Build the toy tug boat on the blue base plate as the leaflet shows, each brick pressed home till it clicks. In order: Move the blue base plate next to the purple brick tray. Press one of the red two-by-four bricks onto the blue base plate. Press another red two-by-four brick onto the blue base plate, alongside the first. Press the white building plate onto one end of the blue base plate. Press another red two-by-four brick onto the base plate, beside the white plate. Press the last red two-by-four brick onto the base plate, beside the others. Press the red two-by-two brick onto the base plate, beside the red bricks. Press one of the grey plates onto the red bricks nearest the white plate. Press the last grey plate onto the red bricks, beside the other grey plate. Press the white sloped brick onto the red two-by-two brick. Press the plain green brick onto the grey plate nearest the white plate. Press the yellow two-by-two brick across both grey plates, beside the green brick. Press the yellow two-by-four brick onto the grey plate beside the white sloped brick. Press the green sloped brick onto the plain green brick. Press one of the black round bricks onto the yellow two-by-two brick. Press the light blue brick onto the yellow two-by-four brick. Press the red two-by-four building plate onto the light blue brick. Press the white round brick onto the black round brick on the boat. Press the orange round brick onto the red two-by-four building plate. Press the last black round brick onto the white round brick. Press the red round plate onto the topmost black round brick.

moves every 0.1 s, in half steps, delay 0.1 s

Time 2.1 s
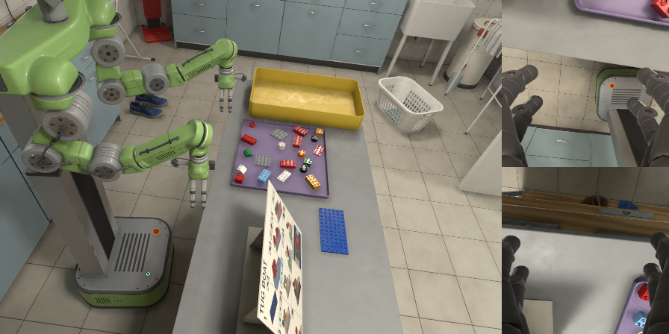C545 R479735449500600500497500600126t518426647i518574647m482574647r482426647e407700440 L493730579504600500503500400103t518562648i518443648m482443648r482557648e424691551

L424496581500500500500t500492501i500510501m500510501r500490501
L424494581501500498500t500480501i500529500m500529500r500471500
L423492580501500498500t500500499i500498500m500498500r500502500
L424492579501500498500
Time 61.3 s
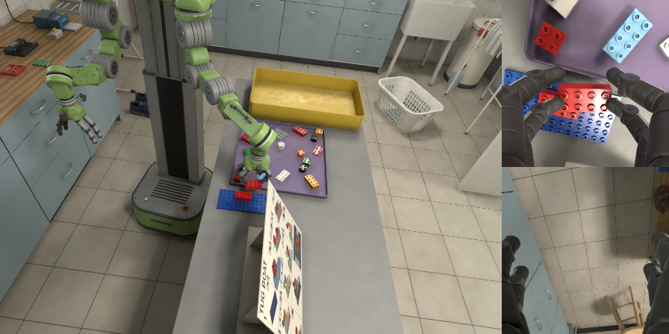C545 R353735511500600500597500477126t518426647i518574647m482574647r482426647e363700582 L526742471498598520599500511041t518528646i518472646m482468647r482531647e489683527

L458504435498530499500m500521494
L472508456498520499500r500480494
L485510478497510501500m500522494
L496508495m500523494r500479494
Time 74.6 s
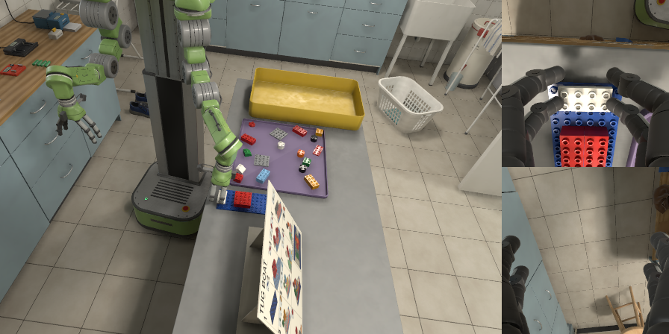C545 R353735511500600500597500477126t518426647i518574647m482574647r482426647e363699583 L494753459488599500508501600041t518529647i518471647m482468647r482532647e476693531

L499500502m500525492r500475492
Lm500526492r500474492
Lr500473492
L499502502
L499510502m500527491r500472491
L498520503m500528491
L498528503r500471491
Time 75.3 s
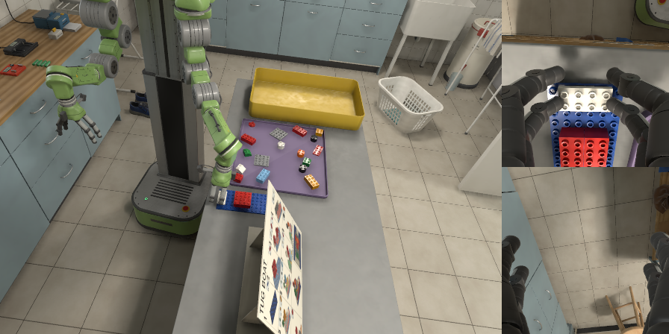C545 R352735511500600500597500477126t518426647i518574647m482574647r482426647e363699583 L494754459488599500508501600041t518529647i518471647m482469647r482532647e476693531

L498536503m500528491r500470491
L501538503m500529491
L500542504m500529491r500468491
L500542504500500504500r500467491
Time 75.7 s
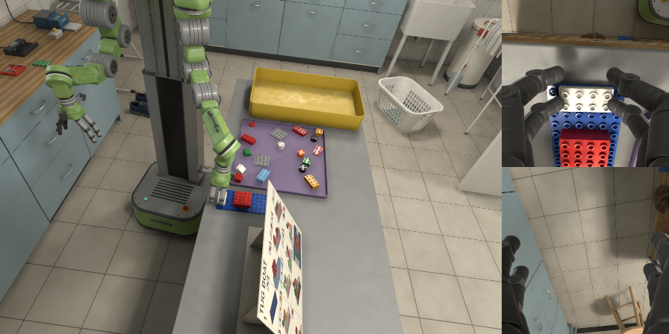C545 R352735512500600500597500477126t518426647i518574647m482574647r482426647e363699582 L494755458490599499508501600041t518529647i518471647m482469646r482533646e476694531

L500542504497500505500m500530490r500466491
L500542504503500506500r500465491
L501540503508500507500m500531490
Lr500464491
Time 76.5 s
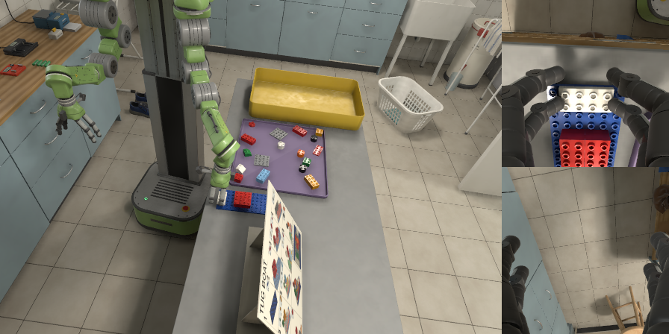C545 R352735512500600500597500477126t518426647i518574647m482574647r482426647e363699582 L494755458490600500508501600041t518529647i518471647m482469646r482533646e476694531

L499500502
L499498502m500535488
Lm500535488
Lm500536487r500464487
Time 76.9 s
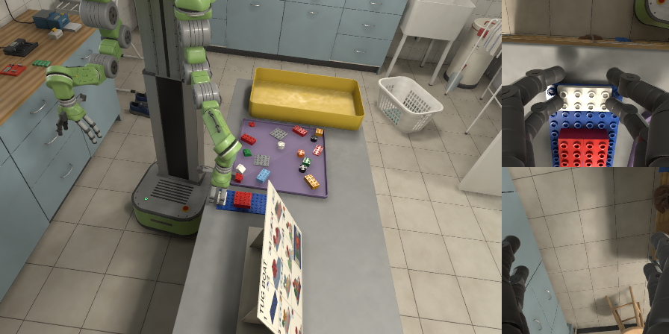C545 R353735511500600500597500477126t518426647i518574647m482574647r482426647e363699582 L494755459488599501508500600041t518529647i518471647m482468648r482531648e476693531

Lm500537486
Lt500503500i500497500m500535487r500466487
Lt500508500i500492500m500530489r500472489
L499500502t500513500i500487500m500523491r500478491
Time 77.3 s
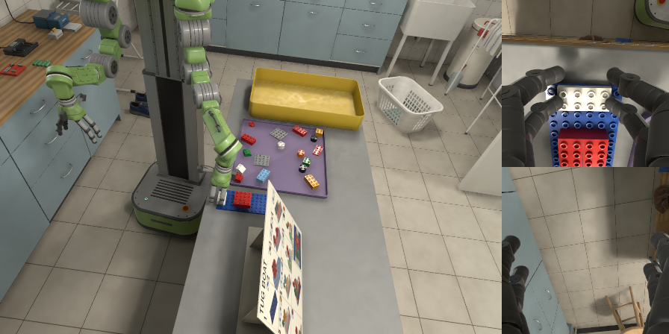C545 R353735511500600500597500477126t518426647i518574647m482574647r482426647e363699583 L494754459488599501508500600042t518529647i518471647m482468648r482531648e476693531

L499498502t500516500i500483500m500516494r500486494
L499496502t500517500i500482500m500508496r500495497
L499494502m500504498r500498499
Lm500500499r500502499
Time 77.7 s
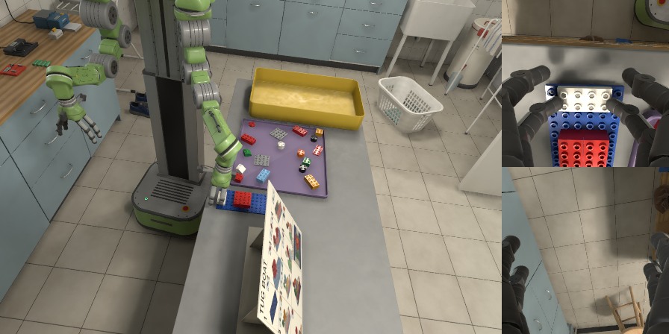C545 R353735511500600500597500477126t518426647i518574647m482574647r482426647e363699583 L494755459488599500508501600078t518547647i518454647m482468646r482532646e476693532

Lm500495500r500506500
Lm500488501r500512501
Lm500482502r500517501
Lm500484501r500515500
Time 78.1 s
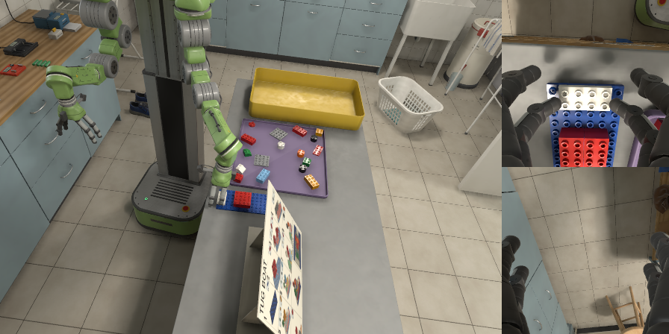C545 R353735511500600500597500477126t518426647i518574647m482574647r482426647e363699583 L494754459488599500508501600090t518553647i518447647m482464646r482538646e476693532

Lm500489500r500510500
hold
Lt500498500m500499500r500500499
L501484507t500492500i500505500m500504500r500496500
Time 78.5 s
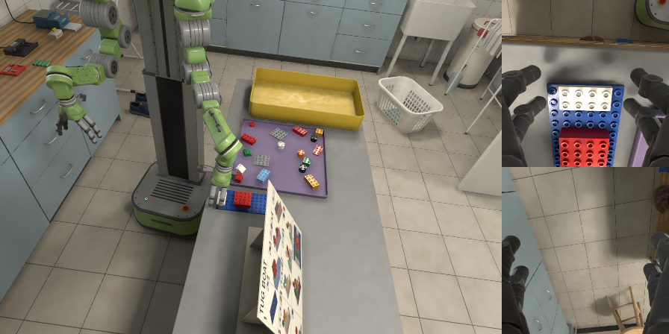C545 R353735511500600500597500477126t518426647i518574647m482574647r482426647e363699583 L494754459488599500508501600090t518553647i518447647m482448647r482552647e476693532

L503464515500496500500t500493500i500509500r500495500
L511458541500486500500t500496500i500504500m500504500r500494500
L520468575501474503500i500504500m500504500r500495500e496506560
L530478593501466503500i500503500m500505500r500496500e495524570
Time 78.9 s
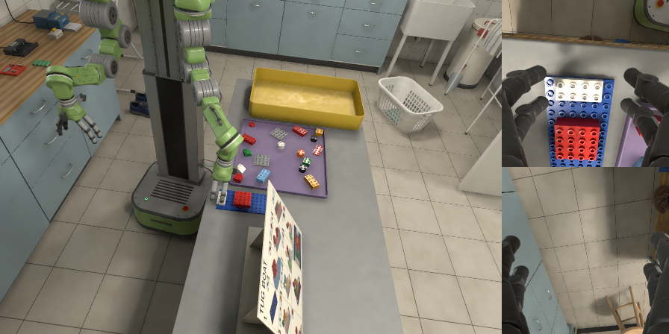C545 R353735511500600500597500477126t518426647i518574647m482574647r482426647e363699583 L495748462488599499503501600077t518546647i518453647m482451647r482548647e476691535

L536488594501464503500t500499500
L543494586503464504500t500498500
L551496577503464504500t500499500i500504500m500504500r500496500
L554496574501464503500t500493500i500513499m500513499r500487499
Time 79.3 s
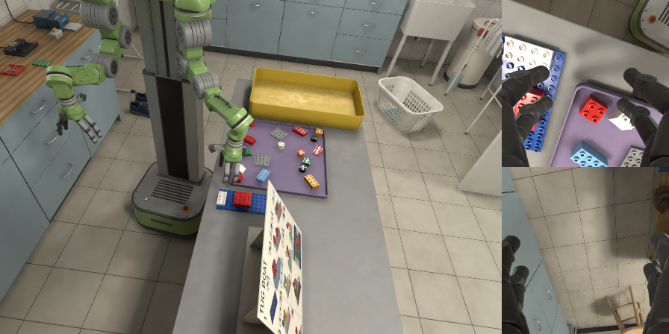C545 R353735511500600500597500477126t518426647i518574647m482574647r482426647e363699582 L503745482486599495477501597074t518545647i518456647m482456647r482544647e474694551

L553496581501464503500t500498500i500502500m500503500r500497500
L547496591501464503500i500497500m500497500r500504500
L540496600502466501500t500502500i500493500m500493500
L531496605502468501500
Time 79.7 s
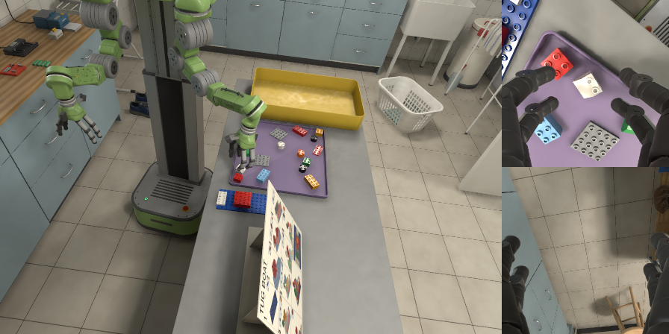C545 R353735511500600500597500477126t518426647i518574647m482574647r482426647e363699582 L514744499486599491451501587066t518542647i518460647m482461647r482539647e473697561

L523496605501468503500
L516496606501468503500
L508498608502470501500
L501500604502472501500
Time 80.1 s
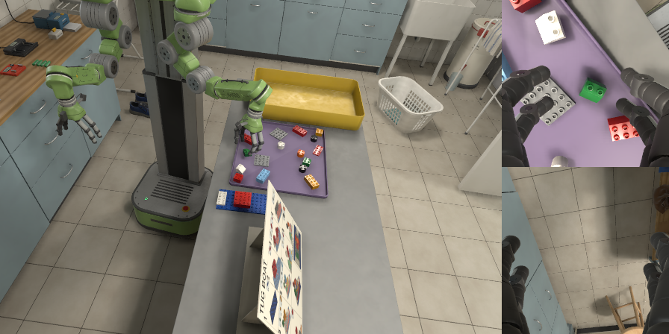C545 R353735511500600500597500477126t518426647i518574647m482574647r482426647e363699582 L520743521487598487432501573071t518543647i518457647m482457646r482543646e466700571

L499504596501474503500
L500510573502480501500
L499514543502488501500
L499514518
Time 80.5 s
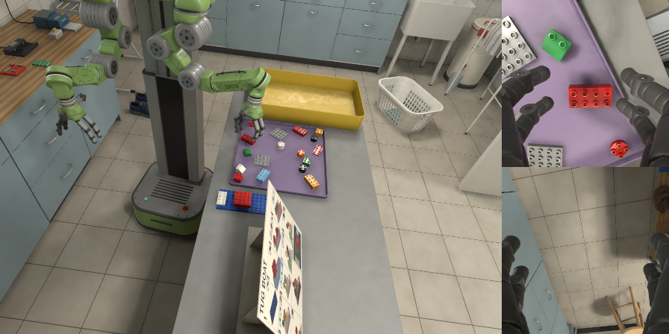C545 R352735511500600500597500477126t518426647i518574647m482574647r482426647e363699582 L521744541489598484419501558071t518543647i518457647m482457646r482543646e457701576

L502506505
hold
hold
Le505534498
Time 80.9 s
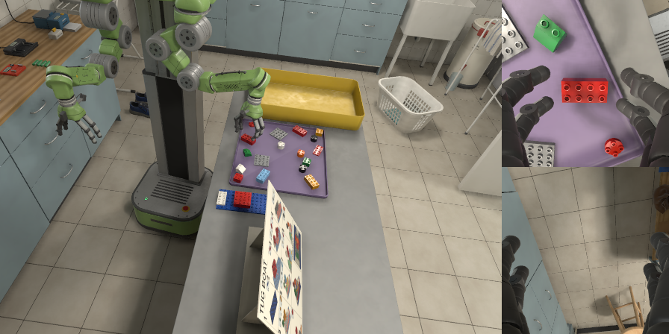C545 R353735511500600500597500477126t518426647i518574647m482574647r482426647e363700582 L521746543489598484418500557071t518543647i518457647m482457646r482543646e456702576

Le505536498
Le505536498
L502502501
hold
Le505536498
hold
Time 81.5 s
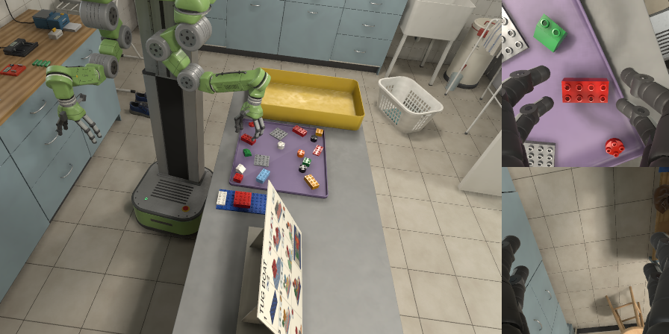C545 R353735511500600500597500477126t518426647i518574647m482574647r482426647e363700582 L521746543489598484418500557071t518543647i518457647m482457646r482543646e457702576

hold
L497520501500498500500t500497500i500503500m500504500r500497500
Re500498500 L496540500500496500500t500491500i500509500m500509500r500491500e495538502
L498534499t500488500i500512500m500512500r500488500
L500516500t500489500i500512500m500511500r500488500
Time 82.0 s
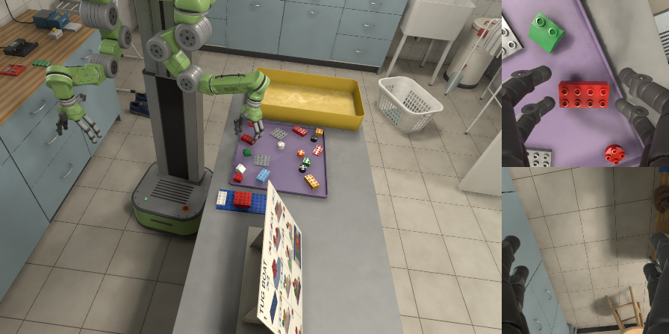C545 R352735511500600500597500477126t518426647i518574647m482574647r482426647e363699582 L520751542489598484417500556064t518540647i518459647m482460646r482541646e456706576

Lt500496499i500507499m500507499r500493499
Lt500490498i500515497m500517497r500483497
Lt500484495i500523493m500526493r500474493
L499504502t500484495i500522493m500527492r500473492
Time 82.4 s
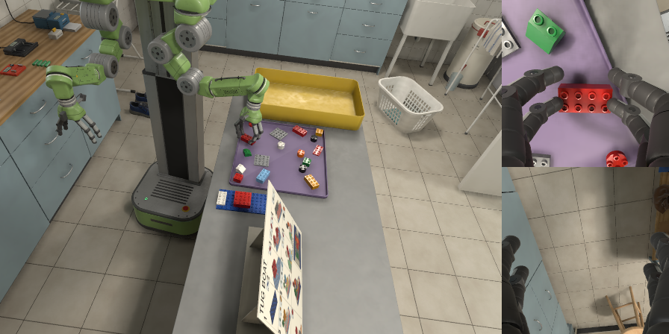C545 R352735511500600500597500477126t518426647i518574647m482574647r482426647e363699582 L520752542490598484417500556040t518528646i518473646m482468646r482532646e456707576

Lt500506502i500491503m500504500r500496500
hold
Lm500505500r500495500
Lt500504501m500506500r500494500
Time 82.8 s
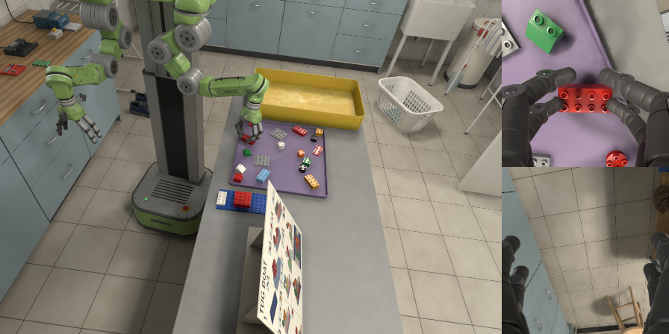C545 R352735511500600500597500477126t518426647i518574647m482574647r482426647e363699582 L520752542490598484417500556030t518524646i518478645m482468646r482532646e456707576

hold
Lm500507500r500493500
L500502500m500508500r500492500
L499484493499502502500
L497466480497506501500m500508499r500491499e511486497
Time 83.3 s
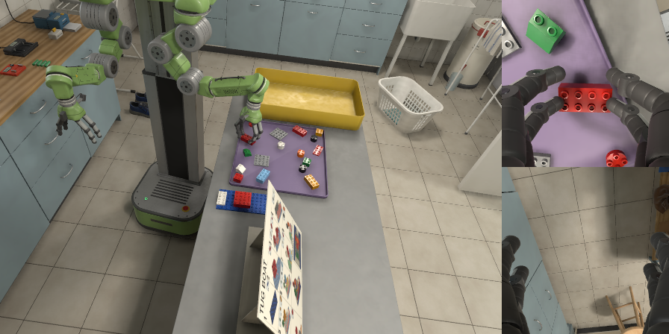C545 R352735511500600500597500477126t518426647i518574647m482574647r482426647e363699582 L521752542490598485417500556040t518528647i518472647m482469647r482532647e456707576

L498462451498516499500m500509498r500490498e527488492
L498470418500526500500e544492483
L495484403500532500500m500510498r500489498e551496474
L493492398498534499500m500511497r500489497e549498466
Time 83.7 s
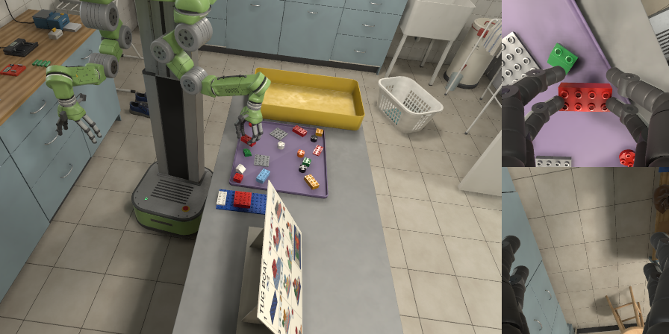C545 R352735511500600500597500477126t518426647i518574647m482574647r482426647e363699582 L520745532488598486424500565040t518528647i518472647m482469648r482532648e462705574

L491494398498534499500r500488497e547498458
Re500498500 L485494400497532501500m500512497e544498451
L480494401497534501500m500512496r500487496e539494446
L476492404497534501500m500513496e532492443
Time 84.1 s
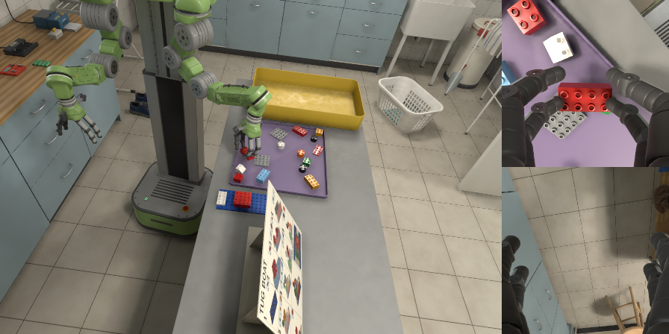C545 R353735511500600500597500477126t518426647i518574647m482574647r482426647e363699582 L518744509484598490443500582040t518528647i518472647m482468648r482531648e472704565

L470494410498534499500m500514496r500486496e524488445
L466494414498536499500e517484445
L466494419496536500500m500515496r500485496e514482446
L466494421496534500500m500516496e513482445
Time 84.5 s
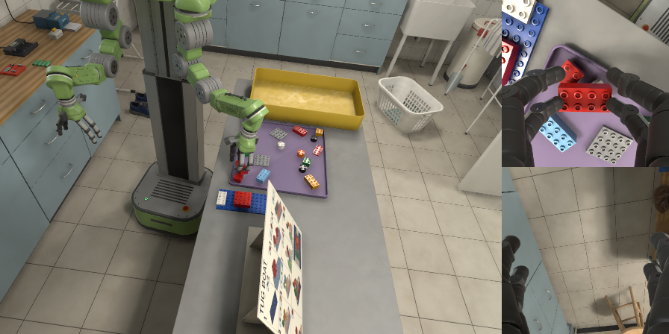C545 R353735511500600500597500477126t518426647i518574647m482574647r482426647e363699583 L511743489482598495466499594040t518528647i518472647m482468647r482532647e478701552

L470494419497534501500r500484496e513480436
L475494415498536499500m500517495
L479496415498534499500m500518495r500483495
L483502424497528501500r500482495
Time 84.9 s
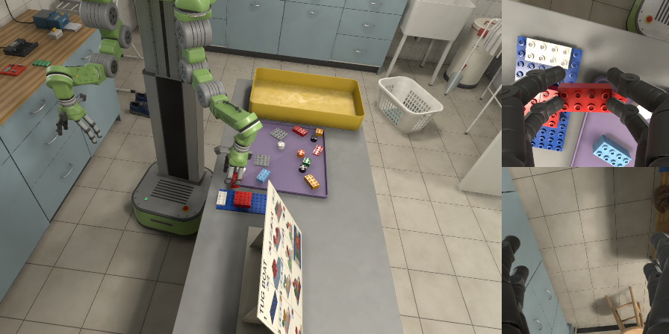C545 R353735511500600500597500477126t518426647i518574647m482574647r482426647e363699583 L505742470481598499493499600040t518528647i518472647m482468647r482532647e481696538

L490508448496518500500m500519495
L497512477497510498500r500481495
L497508496m500520494r500480494
L499500502m500521494
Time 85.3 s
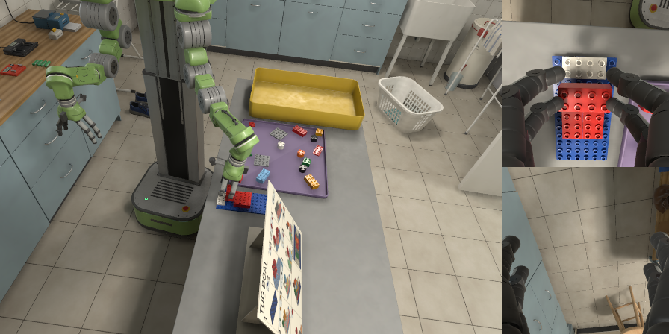C545 R353735511500600500597500477126t518426647i518574647m482574647r482426647e363699583 L502744458481598502508500600040t518528647i518472647m482468647r482532647e483694527

Lr500479494
Lm500522494
L499500502r500478494
L496504503499500497500m500523493r500478493
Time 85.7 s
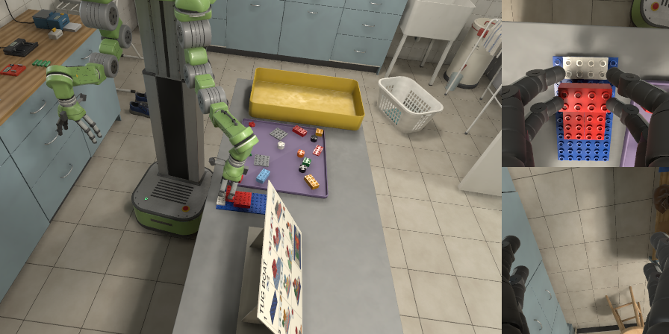C545 R353735511500600500597500477126t518426647i518574647m482574647r482426647e363699583 L502744458481598501508500600040t518528647i518472647m482468647r482532647e483695527

L494508503498500495500r500477493
L494512503m500524493
L498514503m500525493r500476493
L501514503r500475492
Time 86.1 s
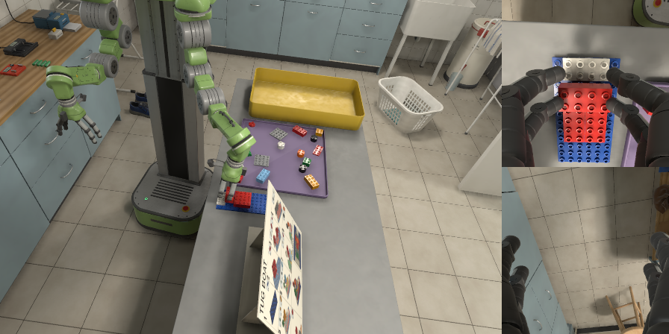C545 R353735511500600500597500477126t518426647i518574647m482574647r482426647e363699583 L501747458483599501508501600040t518528647i518472647m482468647r482532647e482697528

L503512502m500526492
L502512501r500474492
L501510503m500527492
L499504502r500473491
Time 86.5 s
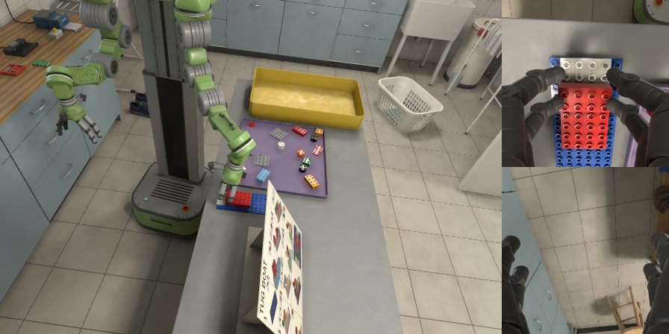C545 R353735511500600500597500477126t518426647i518574647m482574647r482426647e363699583 L502750458483599501508501600040t518528647i518472647m482468647r482532647e482698528

Lm500528491
Lr500472491
Lm500529491
L499502502m500530490r500471490
L499510502
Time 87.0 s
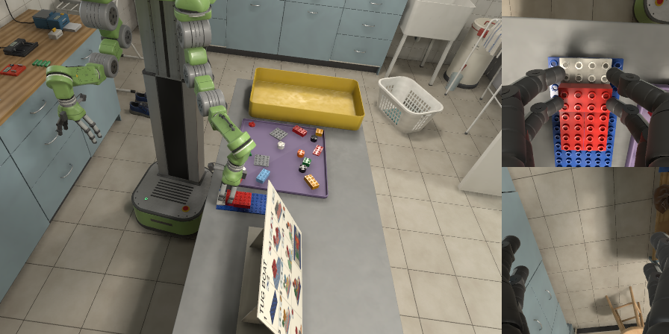C545 R353735511500600500597500477126t518426647i518574647m482574647r482426647e363699583 L502750458483599501508501600040t518528647i518472647m482468647r482532647e482699528

L498522503m500531490r500470490
L498530503500500500500r500469489
L498536503m500531490r500468489
L501538503r500467489
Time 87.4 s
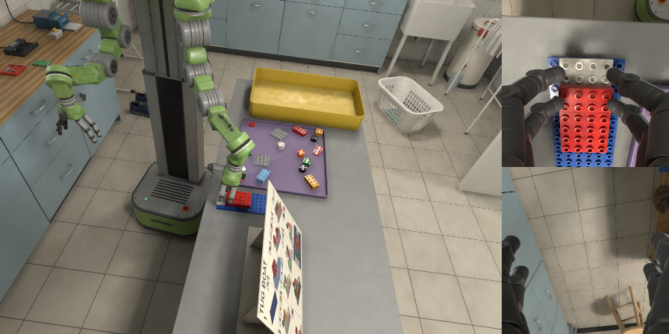C545 R352735512500600500597500477126t518426647i518574647m482574647r482426647e363699583 L502752458485599500508502600040t518528647i518472647m482469647r482533646e482699528

L500542504m500532489
L500544504500500504500m500532489r500465490
L500544504497500505500m500533489
L501544503503500506500r500464490
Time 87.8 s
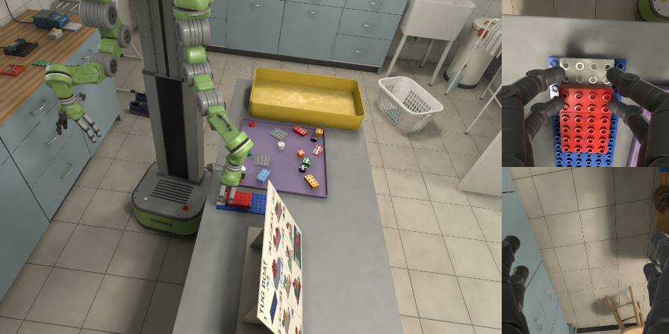C545 R352735512500600500597500477126t518426647i518574647m482574647r482426647e363699583 L502752458486599498508503600040t518528647i518472647m482469647r482533645e481700528

L501544503510500506500m500534489r500463491
Lr500462490
L500542504502500505500m500534489
L501534507m500534489r500461490
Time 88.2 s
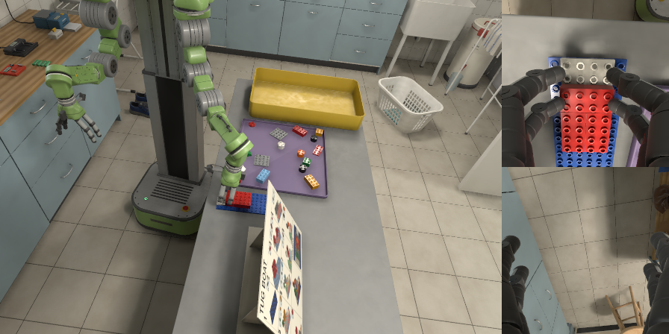C545 R352735512500600500597500477126t518426647i518574647m482574647r482426647e363699583 L502752457486599500508501600040t518528647i518472647m482470646r482534646e482699527

L501522507501500507500
L502512505m500536488
L501502503
L501502503r500464489
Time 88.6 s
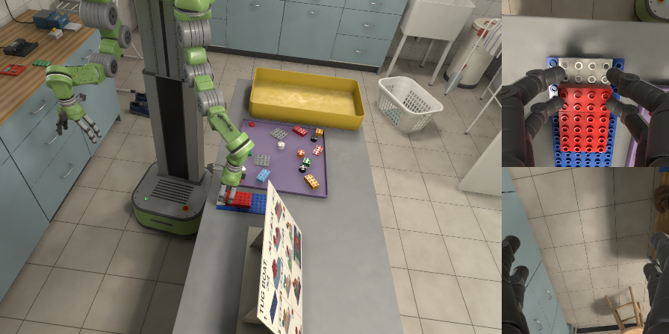C545 R352735511500600500597500477126t518426647i518574647m482574647r482426647e363699583 L502751458485599500508501600040t518528647i518472647m482468648r482531647e481699528

L501502503m500537486
Lm500537486r500463488e502508501
Lm500538485r500463487
Lm500538484
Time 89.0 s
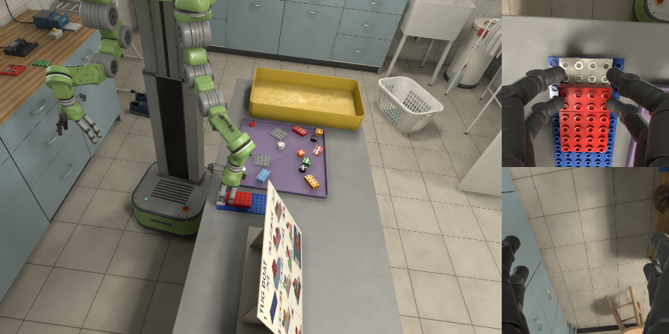C545 R353735511500600500597500477126t518426647i518574647m482574647r482426647e363699583 L502751458484599501508500600040t518528647i518472647m482468648r482531648e482699528

Lt500502500i500498500m500538484
L498502503t500507500i500493500m500532486r500469488
Lt500513500i500487500m500526489r500475491
L498500503t500516500i500483500m500519492r500482493
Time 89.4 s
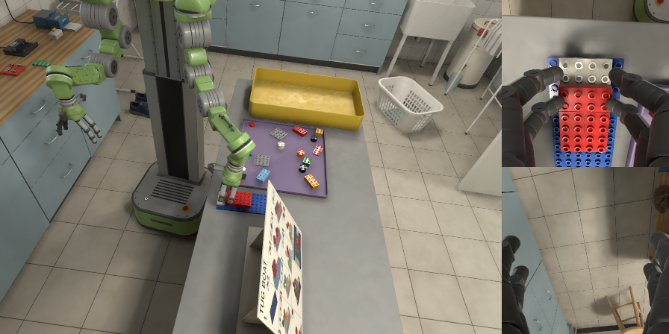C545 R353735511500600500597500477126t518426647i518574647m482574647r482426647e363699583 L502751458484599501508501600049t518533647i518468647m482468648r482531648e482699528

Lt500517500i500482500m500511496r500491497
L499498502t500513500i500486500m500506498r500496498
L499496502m500502499r500499499
Lm500497500r500503500
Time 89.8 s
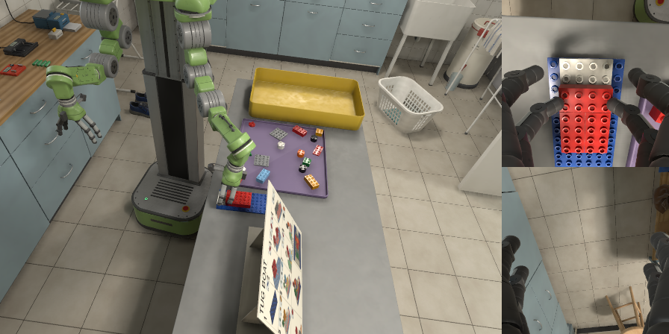C545 R353735511500600500597500477126t518426647i518574647m482574647r482426647e363699583 L502751458483599500508501600087t518552647i518449647m482469646r482533646e482699528

Lm500493500r500507500
Lm500484501r500516501
Lm500482501r500517500
Lm500485501r500513500
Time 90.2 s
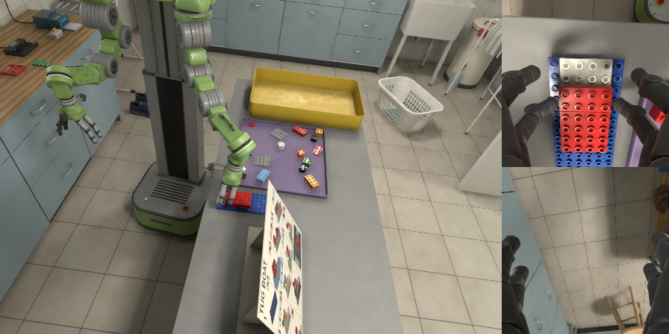C545 R353735511500600500597500477126t518426647i518574647m482574647r482426647e363699583 L502751458483599500508501600091t518553647i518447647m482459646r482543647e482699528

Lm500491500r500507500
hold
L502490505t500491500i500504500m500504500r500496500
L507470513500498500500t500492500i500509500m500507500
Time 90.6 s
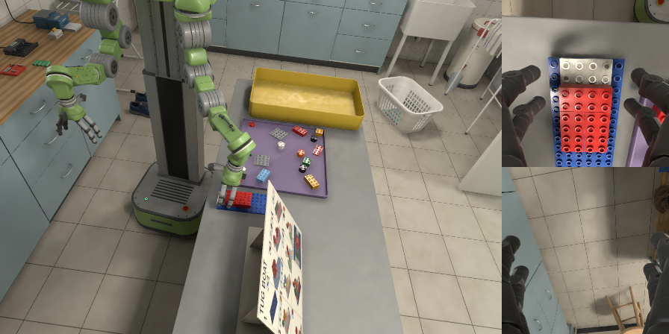C545 R353735511500600500597500477126t518426647i518574647m482574647r482426647e363699583 L502751458483599500508501600091t518553647i518447647m482447647r482553647e482699528

L517458530500494500500i500504500m500504500
L538464558500486500500t500499500i500504500m500504500r500496500
L554478579502480501500i500504500m500504500r500496500
L561490587502478501500r500496500
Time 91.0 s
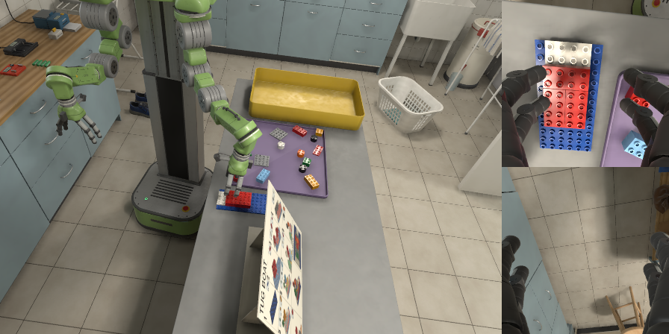C545 R353735511500600500597500477126t518426647i518574647m482574647r482426647e363699583 L508744467484599499500502600077t518546647i518453647m482453647r482547647e483697533

L563496588502478501500t500498500
L564500589502478501500t500500499i500503500m500503500r500497500
L564500589502478501500t500494500i500511499m500511499r500489499
L562500590502478501500t500498500i500500499m500500499r500499500
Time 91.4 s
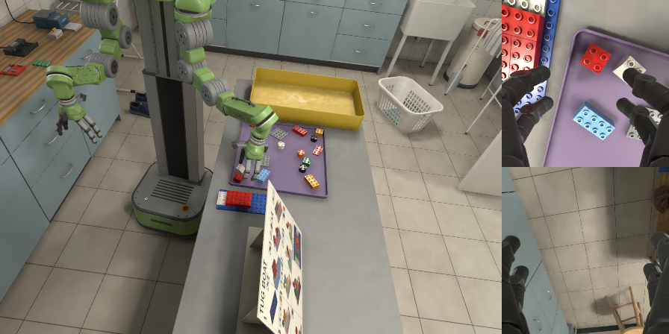C545 R353735511500600500597500477126t518426647i518574647m482574647r482426647e363699583 L523743485483598496484501599072t518545646i518457647m482457647r482543647e485697545

L562498590502478501500t500499500i500497500m500497500r500502500
L564498591500478500500r500505500
L564498589500478500500
L563498588503478499500
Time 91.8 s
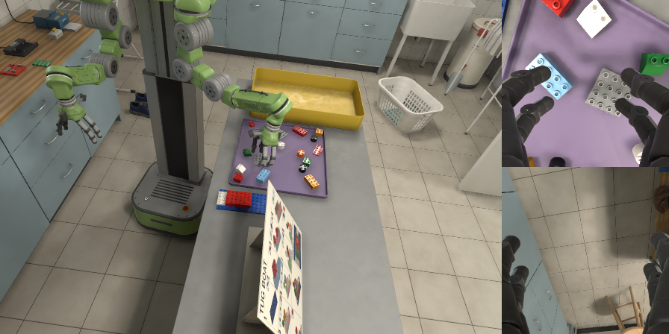C545 R353735511500600500597500477126t518426647i518574647m482574647r482426647e363699583 L537743504483598493467502594070t518543646i518457647m482457647r482543647e487697554

L561500587503478499500
L563500588502478501500e526502524
L563498588500478500500e528502523
L563498588501478498500e530492524
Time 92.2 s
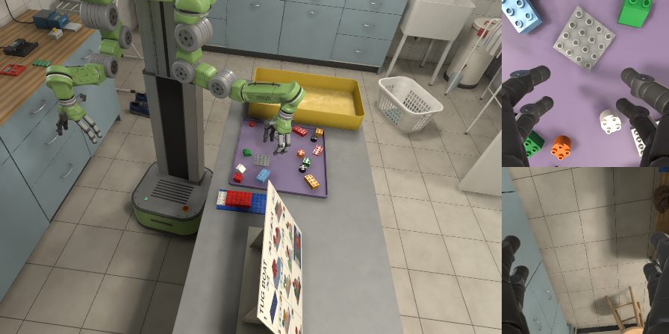C545 R353735511500600500597500477126t518426647i518574647m482574647r482426647e363699582 L551743523483598490452500588071t518543646i518457647m482456647r482543647e491696560

L563498588501478498500
L563498588500478500500
L563498588500478500500
L563498588501478498500
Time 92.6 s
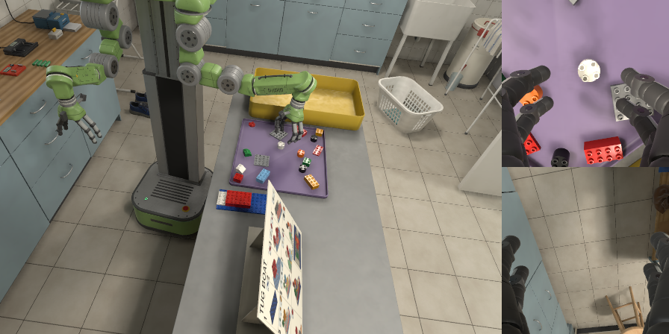C545 R353735511500600500597500477126t518426647i518574647m482574647r482426647e363699582 L565743542485598487438500578071t518543646i518457647m482456647r482543647e499694565

L562498585501478498500
L558502581501480498500
L545506567501484498500
L528512541501490498500
